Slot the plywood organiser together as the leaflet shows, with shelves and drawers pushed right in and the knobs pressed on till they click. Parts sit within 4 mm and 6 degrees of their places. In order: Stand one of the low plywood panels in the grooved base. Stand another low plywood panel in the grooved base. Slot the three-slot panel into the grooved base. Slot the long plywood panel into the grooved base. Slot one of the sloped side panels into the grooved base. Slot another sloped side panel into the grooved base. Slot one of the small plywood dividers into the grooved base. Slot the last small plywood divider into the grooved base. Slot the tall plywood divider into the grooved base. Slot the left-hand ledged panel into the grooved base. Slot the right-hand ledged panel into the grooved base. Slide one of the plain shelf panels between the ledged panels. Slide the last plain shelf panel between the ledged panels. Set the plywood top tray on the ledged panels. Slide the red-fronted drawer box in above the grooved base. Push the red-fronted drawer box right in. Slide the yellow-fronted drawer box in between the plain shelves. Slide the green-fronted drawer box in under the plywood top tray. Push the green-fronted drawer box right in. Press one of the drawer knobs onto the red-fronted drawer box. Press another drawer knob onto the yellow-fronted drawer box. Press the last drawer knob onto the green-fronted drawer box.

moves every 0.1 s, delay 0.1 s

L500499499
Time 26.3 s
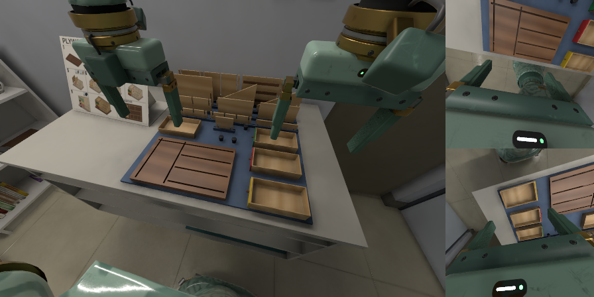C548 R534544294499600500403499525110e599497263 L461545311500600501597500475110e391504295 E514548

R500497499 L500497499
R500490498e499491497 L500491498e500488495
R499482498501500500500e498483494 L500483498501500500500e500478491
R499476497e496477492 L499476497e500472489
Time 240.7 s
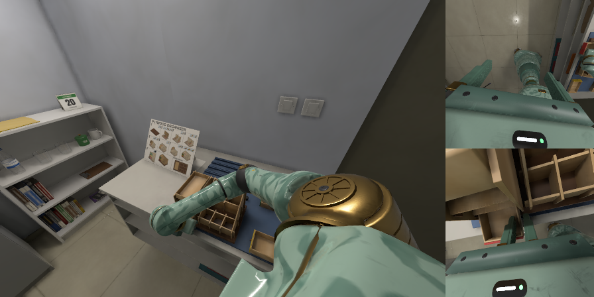C533 R465655342520586546591500460016e519586339 L391551242499600500563500578110e393502169 E449533

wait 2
R501494500
R501487500
R500481500
R499480499500500499500
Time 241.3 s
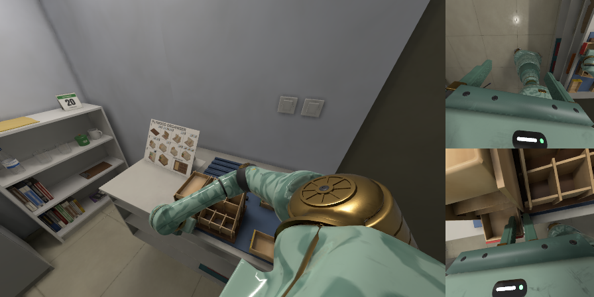C533 R465652342520586547592500460016e519585340 L391552242499600500563500578110e393502169 E449533

R490485492501500499500
R480493485502500498500
R476500481503500498500
R475504482502500498500
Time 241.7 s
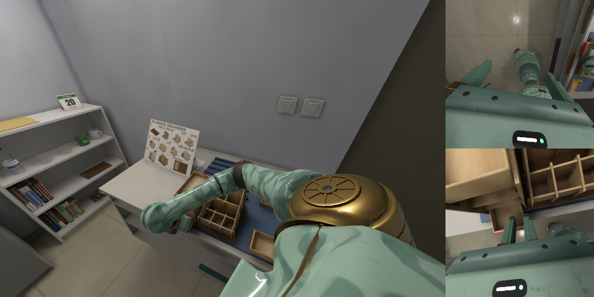C533 R462647340521586547592500460016e514583339 L391551242499600500563500578110e393502169 E449533

R479514489501500499500
R485521498
R495520506
R502512512
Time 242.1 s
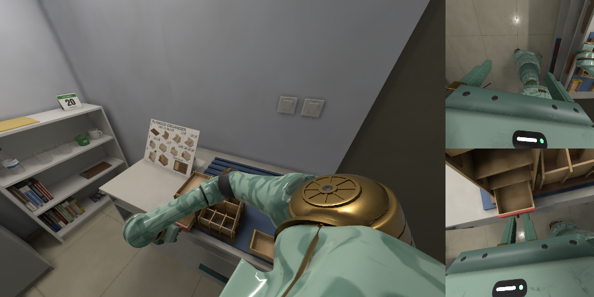C533 R453650334523584549592499460016e504586333 L391552242499600500563500578110e393502169 E449533

R507506516
R509502518
R511500522
R511499525
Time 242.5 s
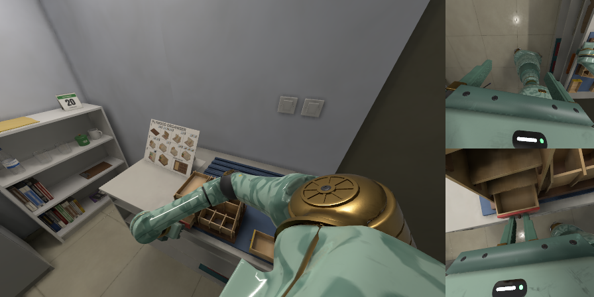C533 R454655340523584549592499460016e507587334 L391551242499600500563500578110e393502169 E449533

R509499521
R506499513
R503500505
hold
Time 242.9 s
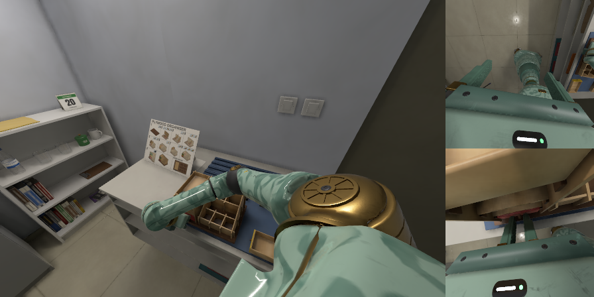C533 R458655348523584549592499460016e512585337 L391551242499600500563500578110e393502169 E449533

R501500500
hold
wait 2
R497495493
R495490486500501500500
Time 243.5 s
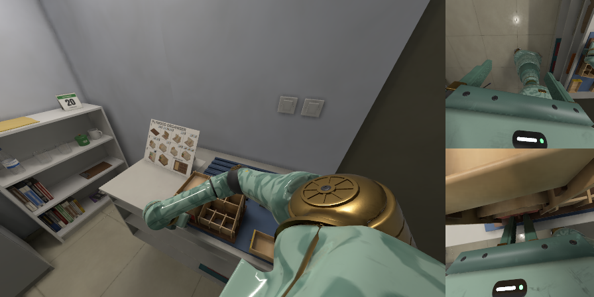C533 R458655349523584549592499460016e512585337 L391552242499600500563500578110e393502169 E449533

R497486481499506500500
R502483479498512499500
R509481479497516498500
R517480480497519498500
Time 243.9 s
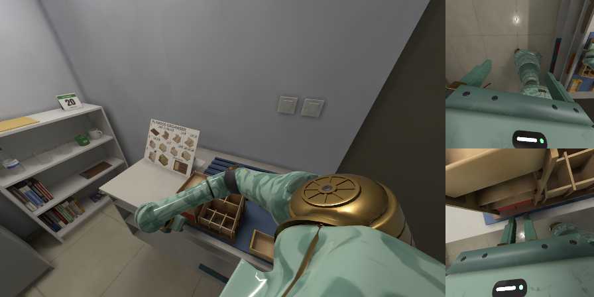C533 R457650342527585546588498453016e509584337 L391552242499600500563500578110e393502169 E449533

R524481481497520498500
R528480482498521497500
R532481483499521497500
R535482483500521497500
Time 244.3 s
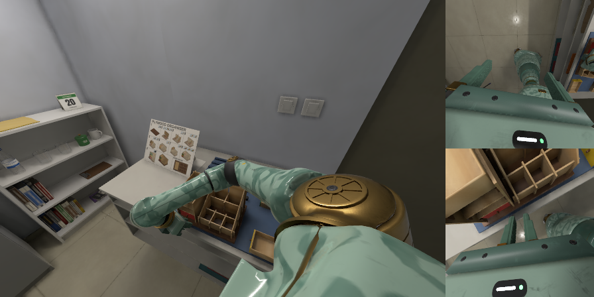C533 R464643335537585536575495434016e509578341 L391552242499600500563500578110e393502169 E449533

R539484484501521497500
R542485485502521497500e518481512
R544487486502521497500e524485511
R546490486502521498500
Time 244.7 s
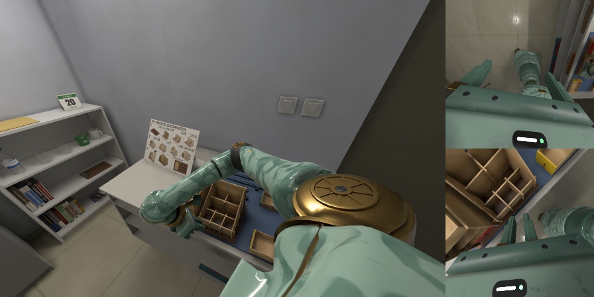C533 R481635327549584523549495413016e515568347 L391552242499600500563500578110e393502169 E449533

R546493486502520498500
R547496487503520499500
R546500489503521499500
R544503489503521500500
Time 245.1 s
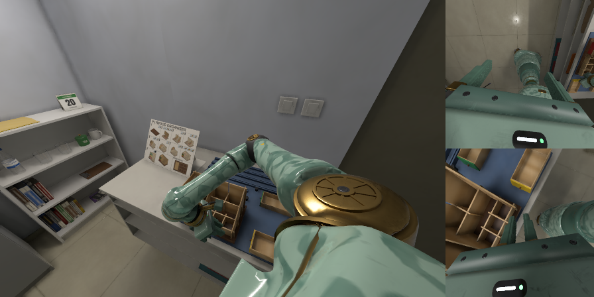C533 R500632322555582512522499403016e528564351 L391552242499600500563500578110e393502169 E449533

R542508490503520501500
R540512490502520501500
R537517492501520502500
R533521493501520503500
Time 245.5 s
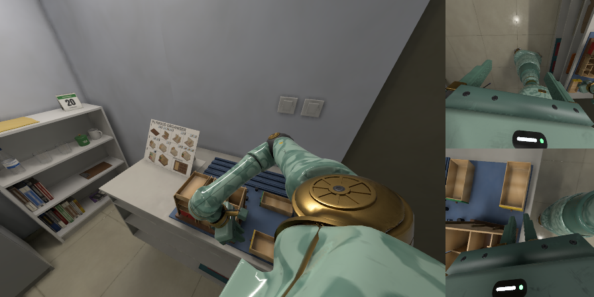C533 R515635318556583501497503400016e545563350 L391552242499600500563500578110e393502169 E449533

R527527494500519503500
R520530494499518503500
R513528496499513503500
R506522498499507502500
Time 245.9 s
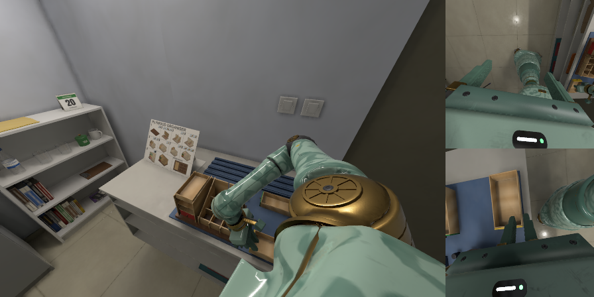C533 R528645315551585486469503405016e559563347 L391552242499600500563500578110e393502169 E449533

R502512499
R500504500
hold
hold
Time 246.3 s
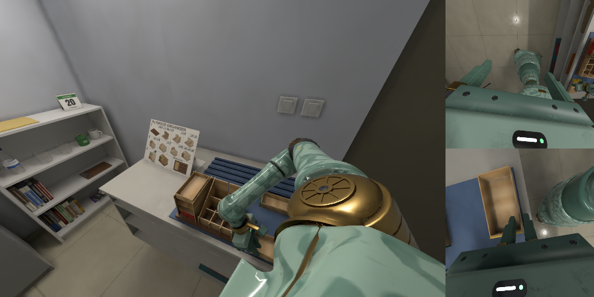C533 R531652314548585481460502408016e560565346 L391552242499600500563500578110e393502169 E449533

hold
R500506500500500501500
R500514501
R500517501
R500516501
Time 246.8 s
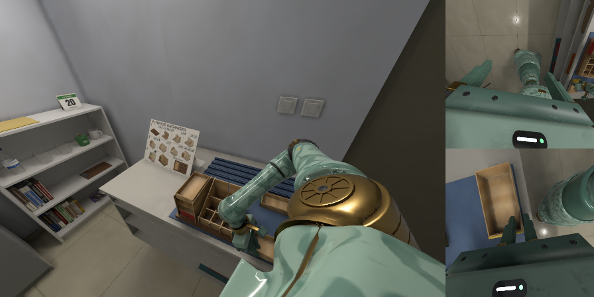C533 R531655314547586481460501408016e560566346 L391552242499600500563500578110e393502169 E449533

R500510500
hold
hold
R500500500500500501484
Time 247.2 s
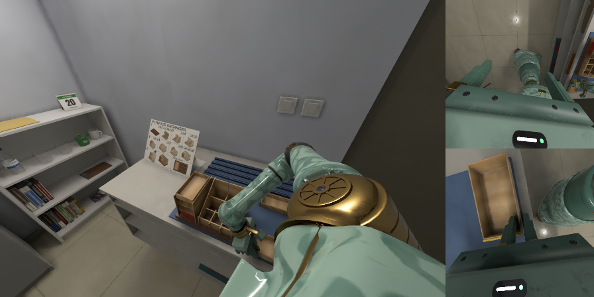C533 R531659315547586481460501408016e558568345 L391552242499600500563500578110e393502170 E449533

hold
hold
hold
hold
hold
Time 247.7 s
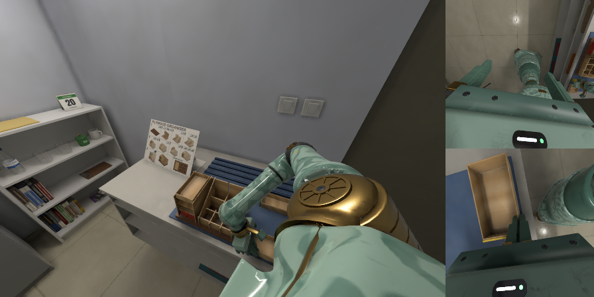C533 R531659315547586481460501408002e559568345 L391552242499600500563500578110e393502169 E449533

R500494499500499500500
R499488497500498500500
R493484492499494501500
R485483486499489501500
R474484481498484502500
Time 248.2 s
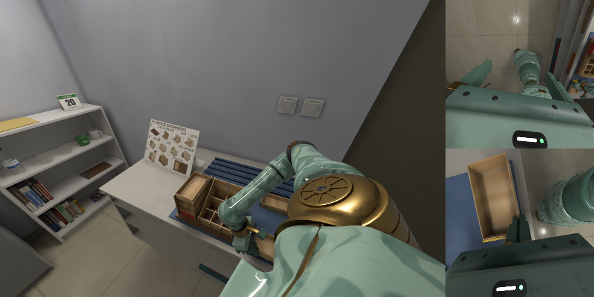C533 R530656314547586482462501407002e559567346 L391552242499600500563500578110e393502169 E449533

R466487478498482502500
R458490479498481502500
R454493480498481503500
R452496483499481503500
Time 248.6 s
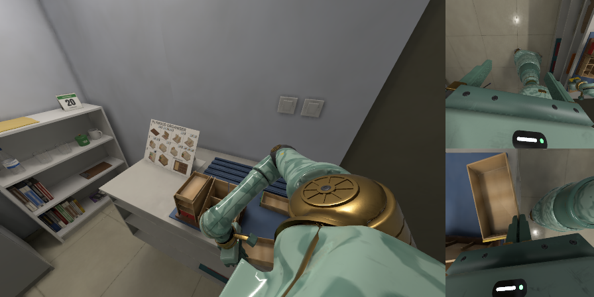C533 R516650305547588491488497401002e544572347 L391552242499600500563500578110e393502169 E449533

R451498485500481503500
R451499488500481502500
R451499491500482502500e450509485
R452500495501481502500
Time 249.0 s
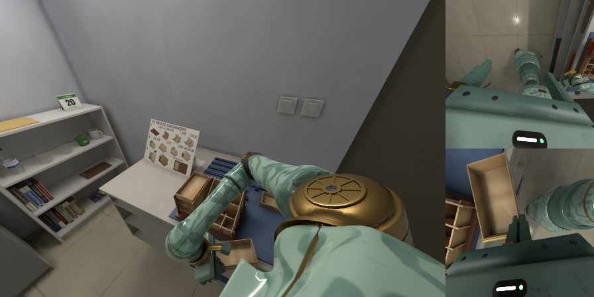C533 R495649299545589503516495401002e520578344 L391552242499600500563500578110e393502169 E449533

R455500498502481501500
R458500501502481501500
R460499503502481501500
R464499506503481500500
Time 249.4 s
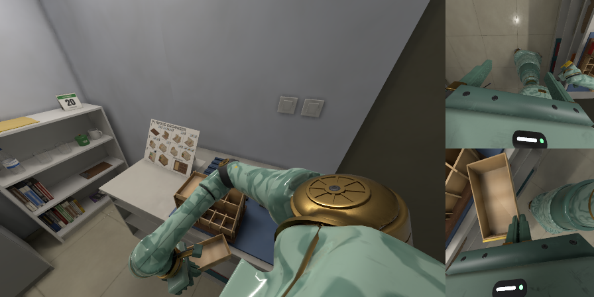C533 R476649298542589517542497410002e502579337 L391552242499600500563500578110e393502169 E449533

R467498509503481500500
R470497511503482499500e484501488
R473496513504481499500
R477496515504481499500
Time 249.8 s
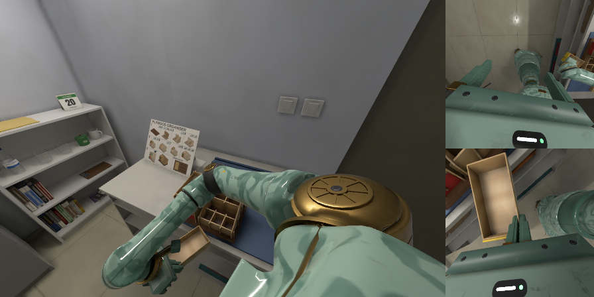C533 R461648301536588530565499424002e492579331 L391552242499600500563500578110e393502169 E449533

R480495517504481498500
R484493519504483498500
R489493521504484498500
R496495519503489498500
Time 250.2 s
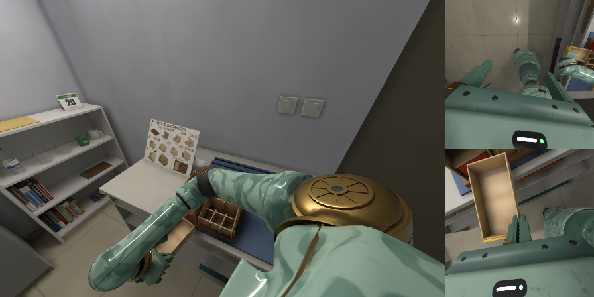C533 R452646308529585544583500444002e489578329 L391552242499600500563500578110e393502169 E449533

R502497515
R503499509501499500500
hold
hold
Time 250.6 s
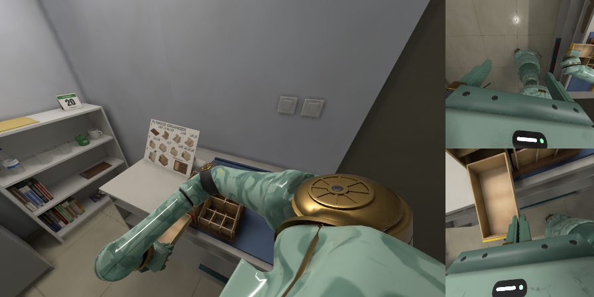C533 R452645314526583548588500453002e491578331 L391552242499600500563500578110e393502169 E449533

R500499499
hold
hold
hold
R500498500498500501500
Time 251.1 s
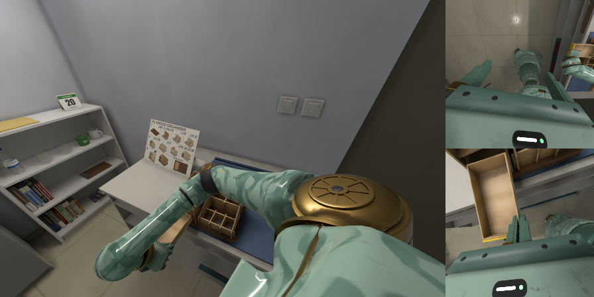C533 R452645314526583549588500453002e491577331 L391552242499600500563500578110e393502169 E449533

R499495501495500503500
R499491502492501505500e517502511
R499489503489502507500
R499488504488502507500
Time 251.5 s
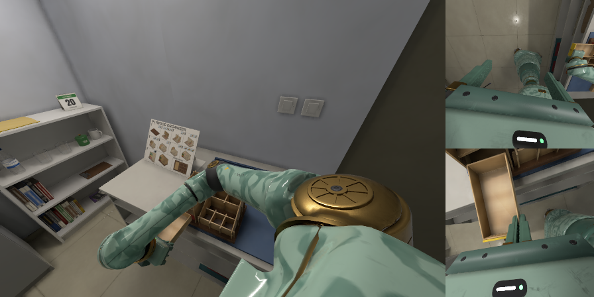C533 R451643315523587543588500452002e495578334 L391552242499600500563500578110e393502169 E449533

R500488506490501506500
R502492509494501504500
R504497511497501502500
R503499507
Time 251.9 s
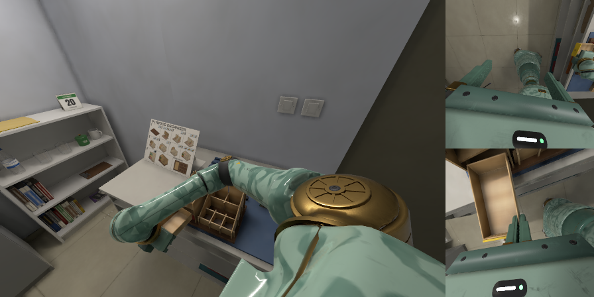C533 R451639318516594529587501450002e503577339 L391552242499600500563500578110e393502169 E449533

R501499502
R498498501500500500500
R497497502
R498498502
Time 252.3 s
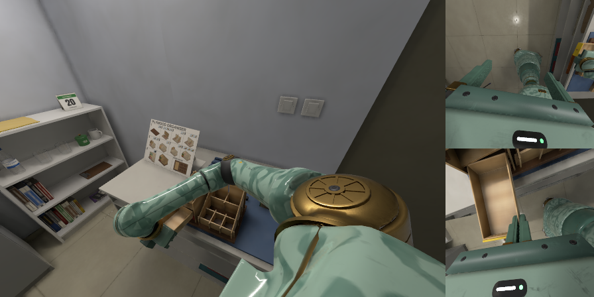C533 R452639320516595528587500450002e505577340 L391552242499600500563500578110e393502169 E449533

R501501502502499499500
R506506504507496497500
R510510506510493495500
R513512508511493495500
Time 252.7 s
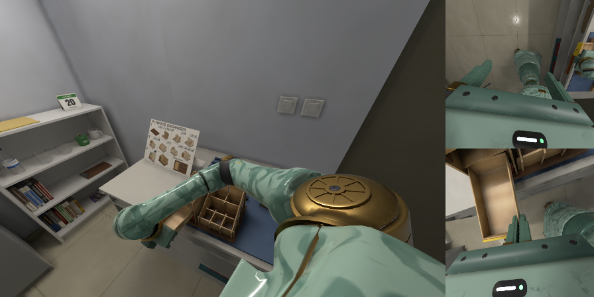C533 R453640321518592534588500453002e504577339 L391552242499600500563500578110e393502169 E449533

R513511509509494496500
R508506506506496497500
R503501502
hold
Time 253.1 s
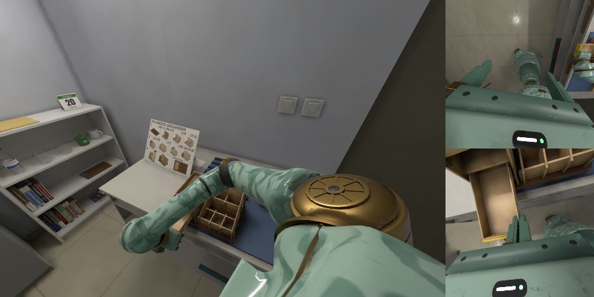C533 R457644324520587545592500460002e504579338 L391552242499600500563500578110e393502169 E449533

hold
R504500509
R509501519
R514501530501500500500
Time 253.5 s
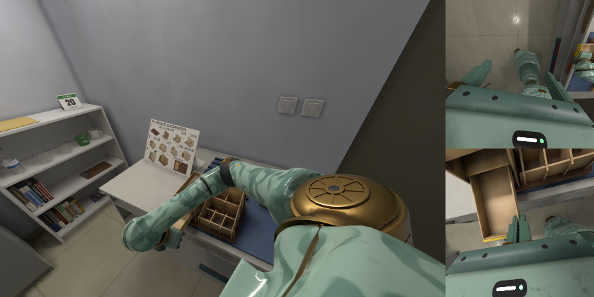C533 R458644326520587545592500460002e505579339 L391552242499600500563500578110e393502169 E449533

R516501535502500500500
R515501533
R512501524501500500514
R506500513
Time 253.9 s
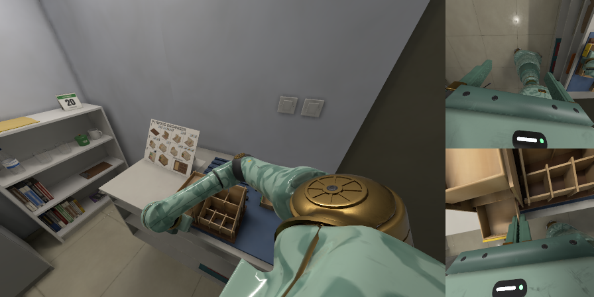C533 R464645339520586546592500460007e515578343 L391552242499600500563500578110e393502169 E449533

hold
hold
hold
hold
R501494500
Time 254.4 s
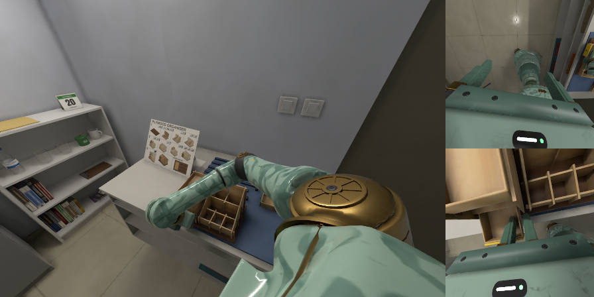C533 R465645342520586547592500460016e517577344 L391552242499600500563500578110e393502169 E449533

R501487500
R500481500
R498480498
R490485492501500499500
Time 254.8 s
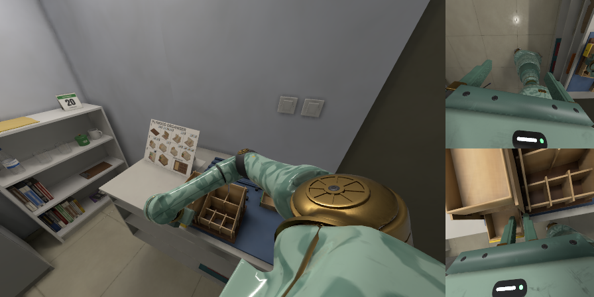C533 R465639342520586547592501460016e518575345 L391552242499600500563500578110e393502169 E449533

R481493484502500498500
R475499481503500498500e466504487
R475505482503500498500e469508484
R479514489
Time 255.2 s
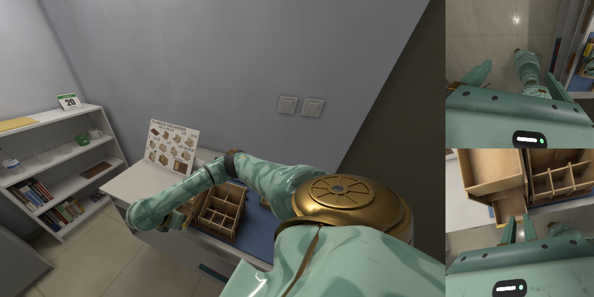C533 R457637336522584549592500460016e508573343 L391552242499600500563500578110e393502169 E449533

R485521498
R495519507
R503513512
R507506516
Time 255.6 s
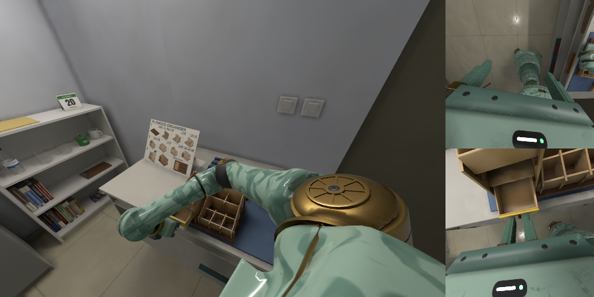C533 R452644336523584550592499460016e502579337 L391552242499600500563500578110e393502169 E449533

R508501518
R510499522
R512500525
R510500520
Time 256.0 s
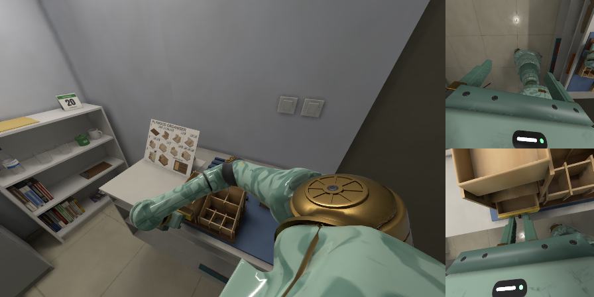C533 R456645344523584550592499460016e507579340 L391552242499600500563500578110e393502169 E449533

R506499513
R502499506
hold
hold
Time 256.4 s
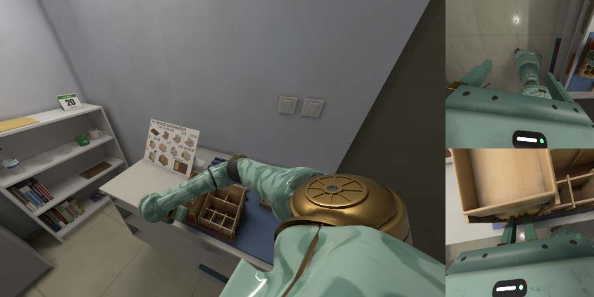C533 R458645349522584550592499460016e511578342 L391552242499600500563500578110e393502169 E449533

hold
R498496493
R496492487500501500500
R500487483499505500500
R507484483498509501500
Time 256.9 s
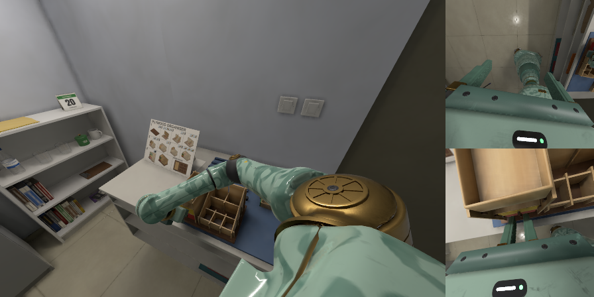C533 R457643346523584550592499460016e510578341 L391552242499600500563500578110e393502169 E449533

R516481484498514501500
R525478485498518501500
R532476488498519502500
R537477492498519502500
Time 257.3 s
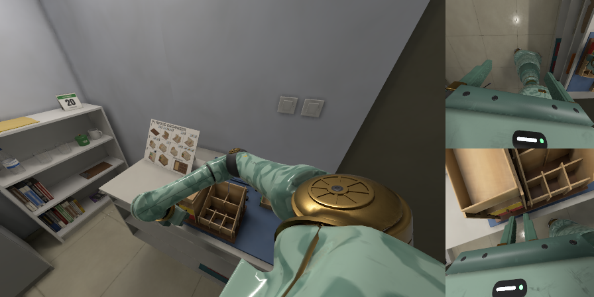C533 R462636340529585543583500444016e511572344 L391552242499600500563500578110e393502169 E449533

R542479496499520502500
R545481500500520502500
R548484504500520502500
R550487507500520503500
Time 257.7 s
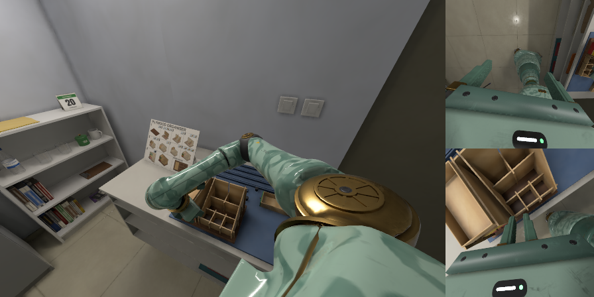C533 R478627338535587534565503424016e522562350 L391552242499600500563500578110e393502169 E449533

R552490510500519503500
R553493513500519503500
R552497515500519504500
R553501516500519504500
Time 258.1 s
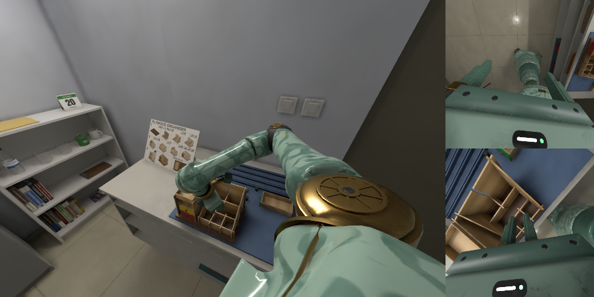C533 R499622342538589524542507409016e544555352 L391552242499600500563500578110e393502169 E449533

R551505518500519504500
R549508519500519504500
R548512521500518505500
R546516521500518505500
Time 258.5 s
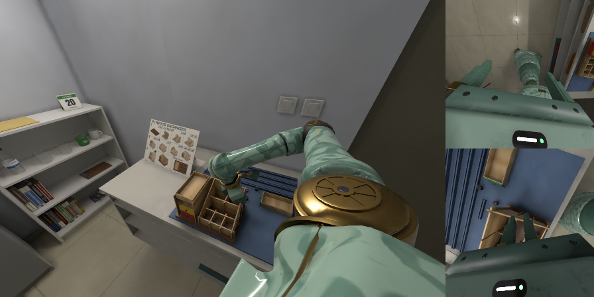C533 R521624349538592514515509401016e568550345 L391552242499600500563500578110e393502169 E449533

R543520521499518505500
R540524521499518505500
R535528521499518506500
R532532520498518505500
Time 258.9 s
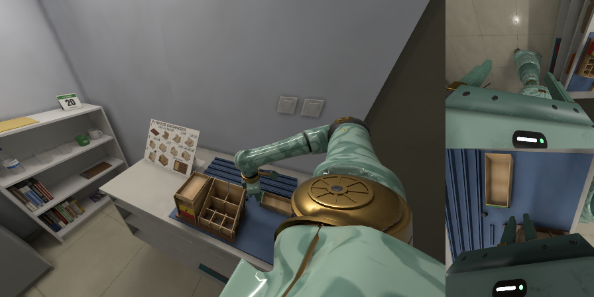C533 R538631356534594504491508401016e581545338 L391552242499600500563500578110e393502169 E449533

R526534518498517505500
R520533515498515505500
R512526509498510503500
R505518504499505502500
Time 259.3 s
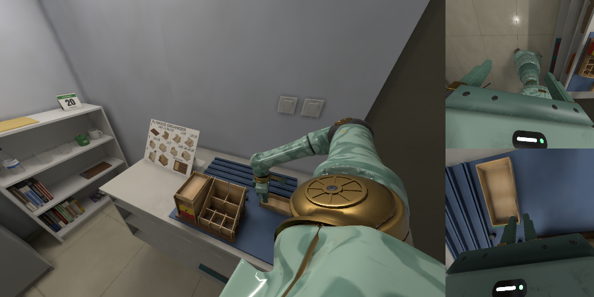C533 R550645364527596494466504406016e581546338 L391552242499600500563500578110e393502169 E449533

R501510500
hold
hold
hold
